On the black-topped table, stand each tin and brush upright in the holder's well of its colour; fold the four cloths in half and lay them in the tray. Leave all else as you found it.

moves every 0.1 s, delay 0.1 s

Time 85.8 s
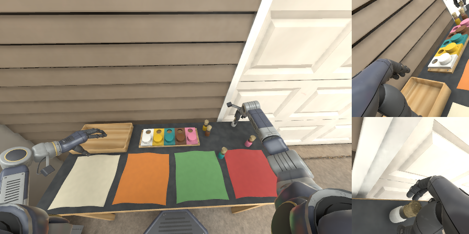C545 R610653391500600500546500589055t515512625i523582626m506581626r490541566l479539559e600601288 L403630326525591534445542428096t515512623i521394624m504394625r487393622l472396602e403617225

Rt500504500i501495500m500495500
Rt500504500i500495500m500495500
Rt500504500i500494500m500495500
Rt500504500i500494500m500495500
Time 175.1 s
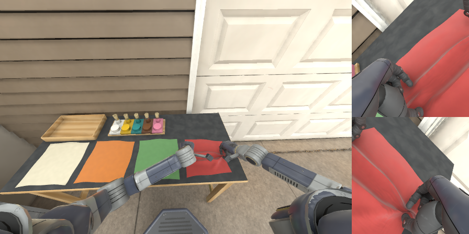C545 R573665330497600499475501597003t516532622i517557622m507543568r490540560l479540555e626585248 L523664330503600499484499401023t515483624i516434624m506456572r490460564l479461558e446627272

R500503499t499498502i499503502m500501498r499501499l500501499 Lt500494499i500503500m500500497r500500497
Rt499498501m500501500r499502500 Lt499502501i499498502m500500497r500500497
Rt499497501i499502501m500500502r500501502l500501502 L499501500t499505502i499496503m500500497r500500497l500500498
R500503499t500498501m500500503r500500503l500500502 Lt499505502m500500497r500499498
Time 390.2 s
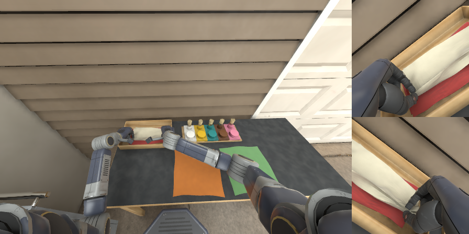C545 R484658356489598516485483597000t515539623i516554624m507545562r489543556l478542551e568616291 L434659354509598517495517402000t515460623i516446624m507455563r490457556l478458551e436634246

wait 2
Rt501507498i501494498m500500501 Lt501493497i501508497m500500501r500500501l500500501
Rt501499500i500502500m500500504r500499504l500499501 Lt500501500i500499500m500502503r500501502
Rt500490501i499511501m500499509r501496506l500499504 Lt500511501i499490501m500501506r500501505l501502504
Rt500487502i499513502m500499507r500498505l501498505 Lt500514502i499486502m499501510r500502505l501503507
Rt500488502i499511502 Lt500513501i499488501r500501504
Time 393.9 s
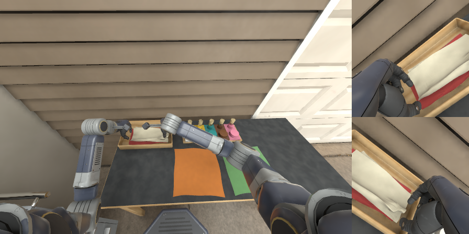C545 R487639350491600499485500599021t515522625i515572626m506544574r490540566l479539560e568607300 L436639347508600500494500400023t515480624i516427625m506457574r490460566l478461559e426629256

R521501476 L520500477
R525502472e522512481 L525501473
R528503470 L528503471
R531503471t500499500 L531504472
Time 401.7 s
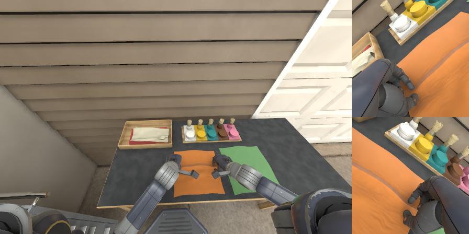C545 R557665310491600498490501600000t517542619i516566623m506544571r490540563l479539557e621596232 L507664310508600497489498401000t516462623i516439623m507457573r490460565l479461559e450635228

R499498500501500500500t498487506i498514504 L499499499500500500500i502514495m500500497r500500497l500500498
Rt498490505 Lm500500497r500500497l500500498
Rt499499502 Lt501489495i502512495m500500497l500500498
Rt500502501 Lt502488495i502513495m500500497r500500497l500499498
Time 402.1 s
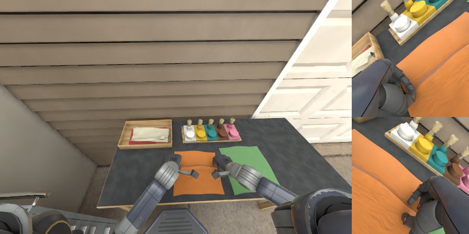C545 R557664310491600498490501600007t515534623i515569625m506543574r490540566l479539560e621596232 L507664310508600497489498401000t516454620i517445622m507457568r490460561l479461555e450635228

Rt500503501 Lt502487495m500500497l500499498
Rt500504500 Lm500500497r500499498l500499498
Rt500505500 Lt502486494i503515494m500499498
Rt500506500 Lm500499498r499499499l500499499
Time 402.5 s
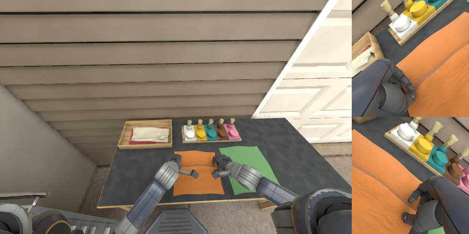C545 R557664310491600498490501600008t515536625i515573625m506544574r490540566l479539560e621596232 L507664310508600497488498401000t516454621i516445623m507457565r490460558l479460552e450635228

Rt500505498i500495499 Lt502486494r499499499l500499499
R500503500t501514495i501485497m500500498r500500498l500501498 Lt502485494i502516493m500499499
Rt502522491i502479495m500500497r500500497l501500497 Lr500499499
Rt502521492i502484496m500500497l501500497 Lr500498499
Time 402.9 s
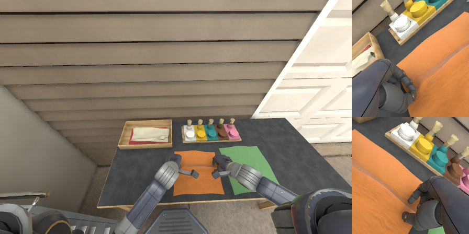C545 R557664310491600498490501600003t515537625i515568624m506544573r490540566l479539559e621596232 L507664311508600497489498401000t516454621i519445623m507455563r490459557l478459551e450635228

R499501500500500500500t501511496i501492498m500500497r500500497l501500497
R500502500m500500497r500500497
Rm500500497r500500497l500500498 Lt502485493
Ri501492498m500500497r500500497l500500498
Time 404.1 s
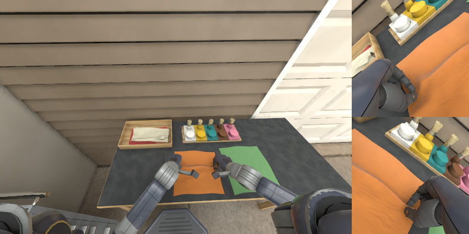C545 R557665310491600498490501600000t515547623i516561624m507545563r490541557l478541552e621596232 L507664311508600497489498401000t515457624i516443625m507456567r490459559l478460554e450635229

Lt500495500i500505500
Rr500502499 Li500506500
R499500500500500500500 Li501507499
Li501508498
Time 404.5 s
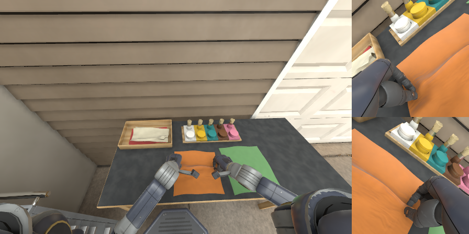C545 R557665310491600498490501600000t515547623i516561624m507545563r490542556l478542551e621596232 L507663310508600497488498401000t515456625i516444626m506457574r490460566l479461560e450635229

Ri502491497 Lt501493498i501507498
Rt502512495 Lt502483494i503515494m500500498r500500498l500500498
Lt503474490i505523490m501500497r500500497l500500497
Lt503471487i505527487r500500498l501500498
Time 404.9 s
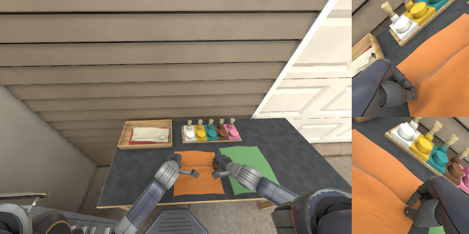C545 R557664310491600498490501600000t516547623i516561624m507545563r490543556l478542551e621596232 L507663310508600497488498401000t515456625i517446626m506456573r490460565l479461559e449635229

R499499499t501511496 L499496499t503480492i503519492
R499498499e504495505 L499492499t502503499i500498499m500500501r500500501l500500501
R499497500t501510496e506492508 L499492500501499500500t501522500i499483500m500500502r500500502l500500502
R499496500i501491497e506491508 L499494502501498500500t502520500i499481500r500500502
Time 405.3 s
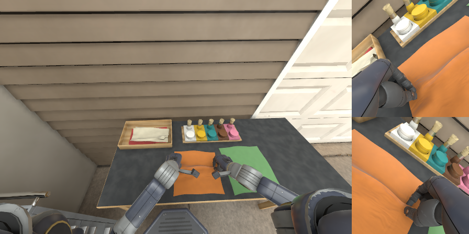C545 R557664310491600498490501600000t516547623i516562624m507545563r490543556l478542551e622594233 L507661310508600498489499401000t515460625i516443626m507456573r490460564l479461558e449635231

R500495499e504493505 L499496502501498500500t500520500i499484500r500500502
R499495499 L499498501t500510499
R499495499 L500500500
R499494499
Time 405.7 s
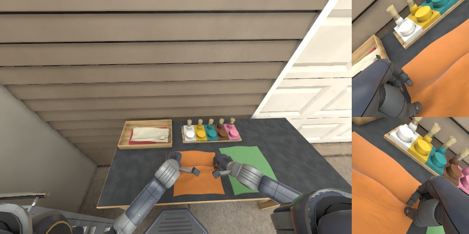C545 R557662310491600498490501600000t516547623i516562624m507545563r490543556l478542551e623593235 L506660311508600499491499400022t515479625i515428626m507456574r490460566l479461559e448635233

R499494499 L499501499
R499494499 L499502499
R499494499 L499502499
R499495499 L499502499
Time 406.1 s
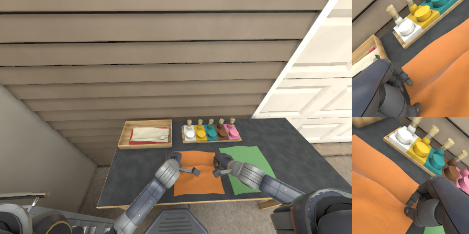C545 R557660310491600498490501600000t516547623i516562624m507545563r490543556l478542551e624591235 L507660311508600499491499400023t515480624i515427626m507456574r490460566l479461559e448635232

R499496499
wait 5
R500500499
L500500499
hold
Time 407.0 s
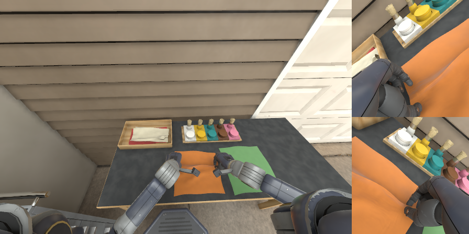C545 R557659310491600498490501600000t515547623i516562624m507545563r490543556l478542551e624591235 L507661311508600499491499400023t515480624i515427626m507456574r490460566l479461559e448635232

L499500499
hold
hold
hold
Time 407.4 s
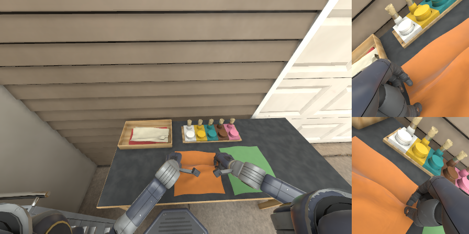C545 R557659310491600498490501600000t515547623i516562624m507545563r490543556l478542551e624591235 L507661311508600499491499400023t515480624i515427626m507456574r490460566l479461559e448635232

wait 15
L500503499
L502506499
L502505500
L500504500
L499504499
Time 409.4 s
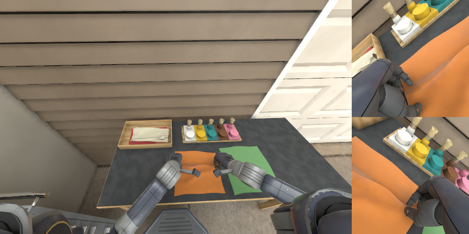C545 R557659310491600498490501600000t515548623i516562624m507545563r490543556l478542551e624591235 L507663312508600499491499400023t515480624i515427626m507456574r490460566l479461559e448635232

L499503498
L500503499
L500503499
Li500499500
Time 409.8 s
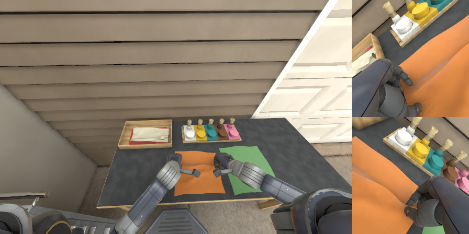C545 R557659310491600498490501600000t515548623i516562624m507545563r490543556l478542551e624591235 L507664312508600499491500400023t515480624i515427625m507456574r490460566l479461559e449635231

L499504498
hold
hold
Lt500500501
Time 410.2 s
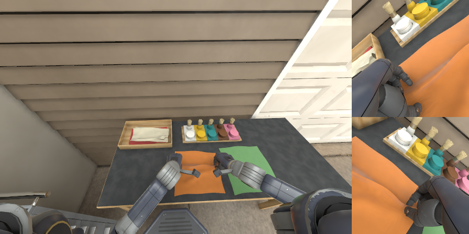C545 R557659310491600498490501600000t515548623i516562624m507545563r490543556l478542551e624591235 L507664312508600499491500400023t515480624i515427625m507456574r490460566l479461559e449635231

L500503499
hold
L499504499
hold
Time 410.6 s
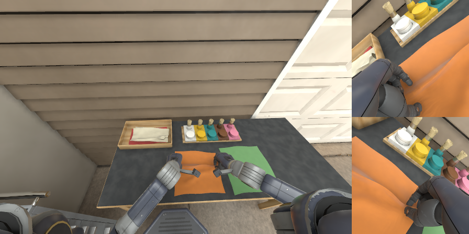C545 R557659310491600498490501600000t515548623i516562624m507545563r490543556l478542551e624591235 L508664312508600499491500400023t515479625i515427625m507456574r490460566l479461559e448635231

hold
Lt500501500
Lt500496500i500503500
Lt500494500i500504500
L500503499i500505500
Lt500498500
Li500506500
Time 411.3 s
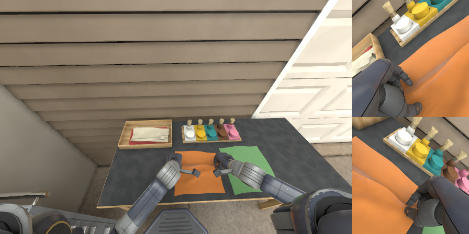C545 R557659310491600498490501600000t515548623i516562624m507545563r490543556l478542551e624591235 L507664312508600499491499400021t515478625i515428626m507456574r490460566l479461559e448635232

Li500506500
Li500506500
Li500508499
Lt501494499i501506499
Lt501487497i501512497m500500499r500500498l500500499
L499504498t502480496i503517495m500500497r500500497l500500497
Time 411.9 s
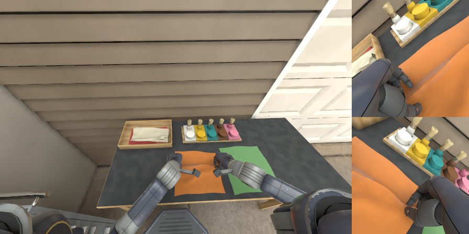C545 R557659310491600498490501600000t515548623i516562624m507545563r490543556l478542551e624591235 L508664312508600499491500400020t514480625i515432626m507456574r490460566l479461559e448635231

Lt502480495i503518494
Li502513496m500500497r500500497
L499503500t501490497m500500497r500500497l501499498
Li501505499m500500497l501499498
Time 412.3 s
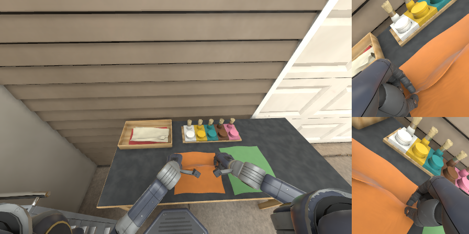C545 R557659310491600498490501600000t515548623i516562624m507545563r490543556l478542551e624591235 L508664311508600499491499400000t516463622i517448621m507456571r490460563l479460557e449635231

L499503500t501491498i501506499m500500497r500500497l501499498
Li501507498m500500497l500500498
Lt501489497i501508497m500500497r500499497l500500498
Lt501488497i501509497m500500497l500500498
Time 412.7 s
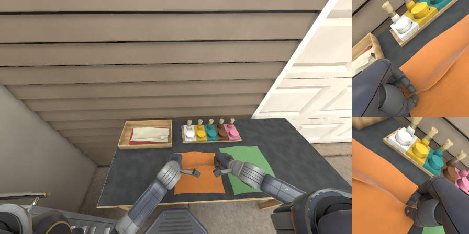C545 R557659310491600498490501600000t515548623i516562624m507545563r490543556l478542551e624591235 L508664312508600499491500400000t516463622i517448622m507456567r490460560l479459554e449635231

Lm500500497r500499498l500499498
Lt501488496m500499498r500499498
Lt501487495i502510496l500499499
Lr499499499
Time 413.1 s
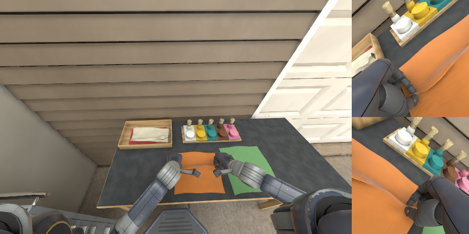C545 R557659310491600498490501600000t515548623i516562624m507545563r490543556l478542551e624591235 L508664312508600499491500400000t516463623i517448623m507455563r490459557l478459552e448635231

Lr499498499
Lt501487496m500500499
hold
hold
hold
Lt501486495i501511496
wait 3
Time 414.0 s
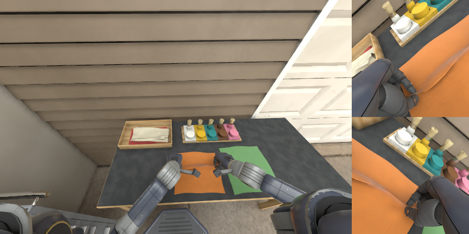C545 R557659310491600498490501600000t515548623i516562624m507545563r490543556l478542551e624591235 L508664312509600499491500400000t515463623i517449623m507455562r490457556l478458551e448635231

hold
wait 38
R499497500 L499501499
R499494500 L499496499i502510496
R499492500 L499491499t501487496
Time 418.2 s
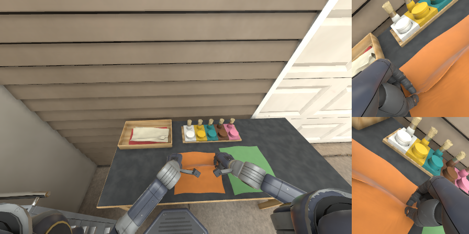C545 R557658310491600498490501600000t514548623i516562624m507545563r490543556l478542551e624591235 L508664312508600499491499400000t515463623i517449623m507455562r490457556l478458551e448635231

R499491499 L499487499i502509496
R499488499 L499484499
R498487500501500500500 L499481500
R499486500 L498479500i501510496
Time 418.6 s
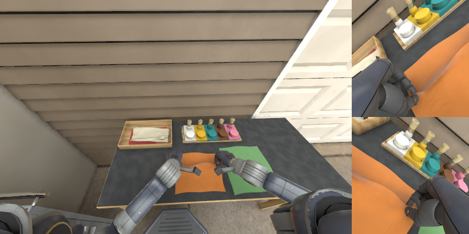C545 R557654310491600498490501600000t514548623i516562624m507545563r490543556l478542551e625588236 L508658312508600499491500400000t516463624i518449624m507455562r490457556l478458551e446636236

R499484501 L498477500501500500500
R498482501500499500500 L499476501
R498479501 L499475501
R498476501501500500500 L498473501
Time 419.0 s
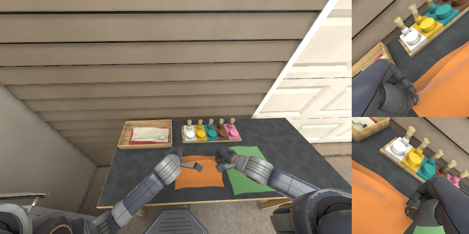C545 R557646311491600499490500599000t514548623i516562624m507545563r490543556l478542551e626585237 L507648312508600500491501400000t515463624i517449624m507455562r490457556l478458551e443635246

R498473501e505484507 L497473502
R495472502e505483514 L494472502
R490472504501499500500 L490471503501500499500
R483473506 L484473506
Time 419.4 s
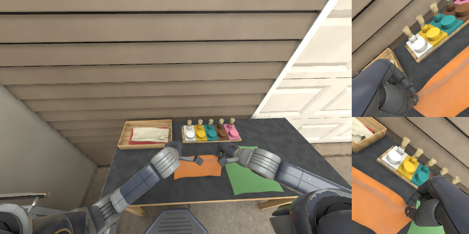C545 R555635312491600500490499599000t514548623i516562624m507545563r490543556l478542551e628578241 L506636313508600500491501400000t515463624i517449624m507455562r490457556l478458551e442632259

R477475508 L477476508e492493516
R471480510 L471480510500499500500
R466484511501500500500 L466484511501499500500
R463486512e482504559 L464486511
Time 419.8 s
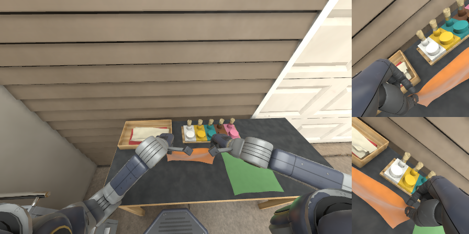C545 R545625316491600500489499599000t514548623i516562624m507545563r490543556l478542551e627578257 L495626318509600501492502400000t515463624i517448624m507455562r490457556l478458551e439630265

R463486512501499500500 L463487511
R463488512 L462488512501500501500
R462489512501499500500 L462490512
R462491513502500500500e466498545 L462491512501499500500
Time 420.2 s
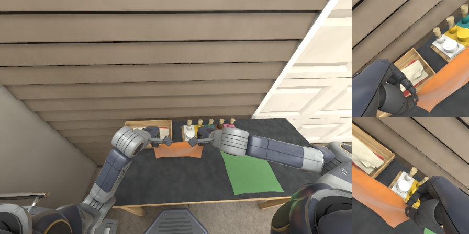C545 R529620322490600501488498599000t514548623i516562624m507545563r490543556l478542551e617580282 L479621323509600502492503400000t515463624i517448624m507455562r490457556l478458551e434629263

R462493513502500500500e464497540 L462492512
R462494513e463497535 L462494512
R462496513501499500500e463497530 L462496513501500500500i502510496
R462497513e463497526 L462498513
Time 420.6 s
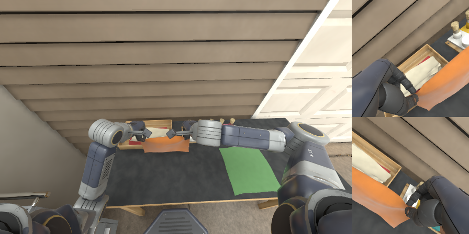C545 R512617328491600503488496599000t514548623i516562624m507545563r490543556l478542551e601579300 L463618328509600503492504400000t515463624i517448624m507455562r490457556l478458551e429629261

R463498513e463498522 L462499513501499500500
R464499515502500501500e465497518 L462499515
R465500517 L464500517501500500500
R469501521501499500500 L469501521502500500500
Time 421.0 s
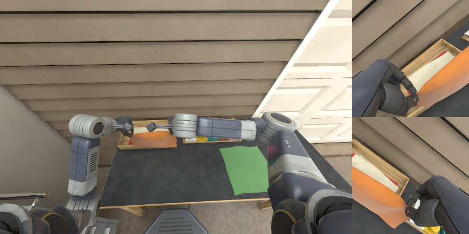C545 R496617335491599504487495599000t514548623i516562624m507545563r490543556l478542551e585577310 L446618335509599504493505400000t515462624i517448624m507455562r490457556l478458551e425627260

R473501525501499500500 L473502524
R480502528 L479502527
R486503529e486498504 L485502528501499501500e489489513
R491504528501500501500e491497503 L491503529e491489513
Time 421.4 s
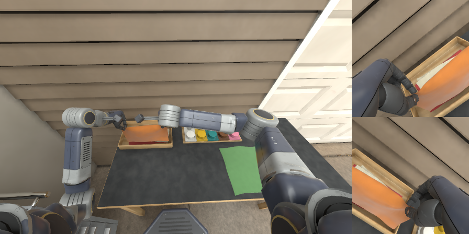C545 R485618346491599504486494599000t514548623i516561624m507545563r490543556l478542551e573577314 L435619347509599505493506400000t515462624i517448624m507455562r490457556l478458551e420624263

R495503528502499501500 L495504528
R499503527 L498504526501500500500
R500503525 L499503524502500500500
R500503523 L500502523
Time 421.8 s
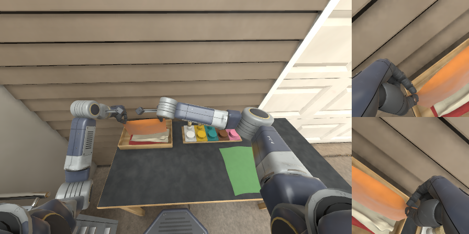C545 R483620359490599506485493599000t514548623i516561624m507545563r490543556l478542551e570576314 L432621359509599506493507400000t515462624i517448624m507455562r490457556l478458551e417620269

R500503521501500500500 L500502521
R500502519e493497502 L500502519
R500502517 L500502517501499500500
R500501515501500501500 L500502515
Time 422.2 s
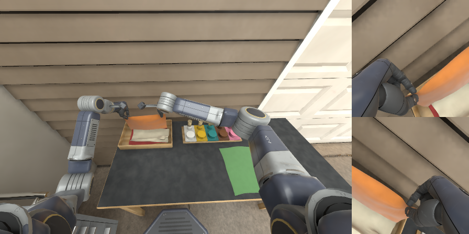C545 R482621368491599506485493599000t514548623i516562624m507545563r490543556l478542551e567576315 L432622368509599507494507400000t515462624i517448624m507455562r490457556l478458551e417616274

R500502513 L500501513501500500500
R501501511501500500500 L500501511
R501501510 L500501509
R500500508 L501500507
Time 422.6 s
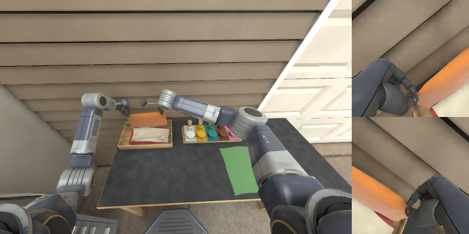C545 R482622374490599507485492599000t514548623i516561624m507545563r490543556l478542551e565576315 L431623374509599507494508401000t515462624i517448624m507455562r490457556l478458551e417614277

R500500505 L501500505
hold
R501499500 L500499500
hold
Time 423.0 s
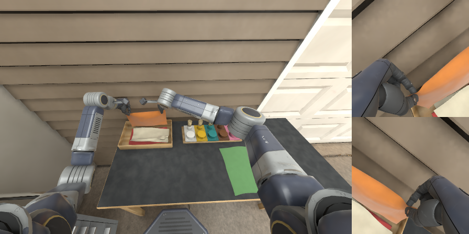C545 R481622376490599507485492599000t514548623i516561624m507545563r490543556l478542551e564576315 L431624377509599508494508401000t515462623i517448624m507455562r490457556l478458551e417613279

hold
hold
hold
hold
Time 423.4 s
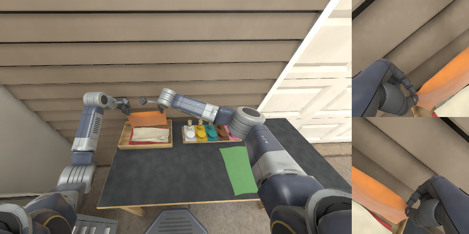C545 R481622377490599507485492599000t514548623i516561624m507545563r490543556l478542551e564576315 L431624377509599508494508401000t515462623i517448624m507455562r490457556l478458551e417613279

R503499499 L503499498
hold
L502499499
hold
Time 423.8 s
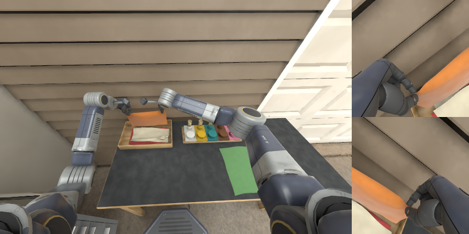C545 R482622377490599507485492599000t514548623i516561624m507545563r490543556l478542551e564576315 L432624377509599508494508401000t515462623i517448624m507455562r490457556l478458551e417613279

hold
hold
hold
hold
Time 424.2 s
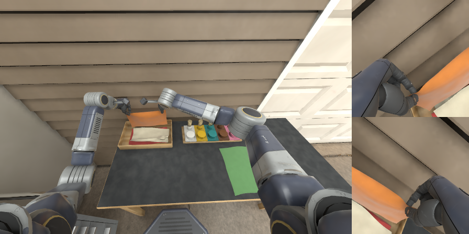C545 R482622377490599507485492599000t514548623i516561624m507545563r490543556l478542551e564576315 L432624377509599508494508401000t515462623i517448624m507455562r490457556l478458551e418613279

hold
hold
hold
hold
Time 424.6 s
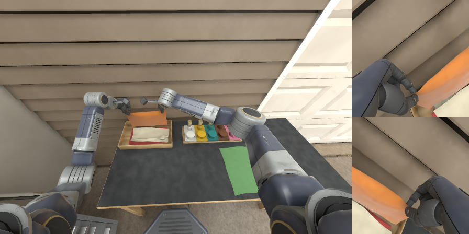C545 R482622377490599507485492599000t514548623i516561624m507545563r490543556l478542551e564576315 L432624377509599508494508401000t515462623i517448624m507455562r490457556l478458551e418613279

hold
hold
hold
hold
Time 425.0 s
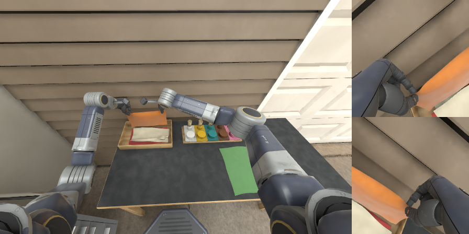C545 R482622377490599507485492599000t514548623i516561624m507545563r490543556l478542551e564576315 L432624377509599508494508401000t515462623i517448624m507455562r490457556l478458551e417613279

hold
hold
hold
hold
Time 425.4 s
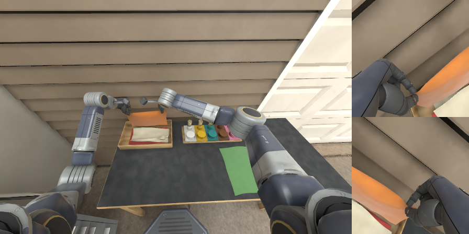C545 R482622377490599507485492599000t514548623i516561624m507545563r490543556l478542551e564576315 L432624377509599508494508401000t515462623i517448624m507455562r490457556l478458551e418613279

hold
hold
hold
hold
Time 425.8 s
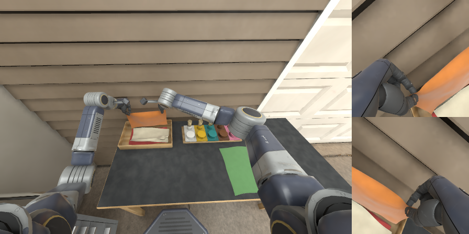C545 R482622377490599507485492599000t514548623i516561624m507545563r490543556l478542551e564576315 L432624377509599508494508401000t515462623i517448624m507455562r490457556l478458551e418613279

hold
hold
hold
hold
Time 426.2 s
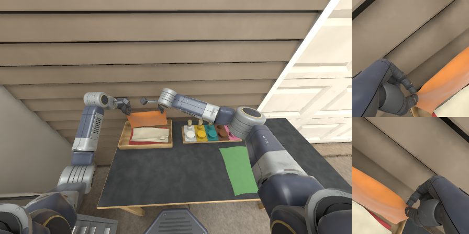C545 R482622377490599507485492599000t514548623i516561624m507545563r490543556l478542551e564576315 L432624377509599508494508401000t515462623i517448624m507455562r490457556l478458551e418613279

R501502495 L501499495
R501506492 L501500492
R502510490e503503499 L501501490
R502513490 L501503490
